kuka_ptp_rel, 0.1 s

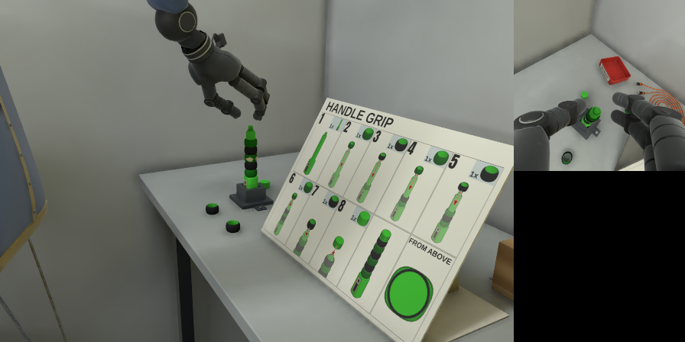R joints 130 5 -106 128 -50 -19 -116, 577 269 223, 50 47 -73, 81 -54 21, 38, tips 0 -31 177, 15 29 178, -15 30 178. Torso joints 546. Camera 521 -776 431, 7 94 -32, 100 -8 0

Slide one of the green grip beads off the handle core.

PTP_REL {A1 0.01, A2 0.06, A3 0.02, A4 -0.03, A5 0.00, A6 0.04, A7 -0.07}
GRIP(38.4)
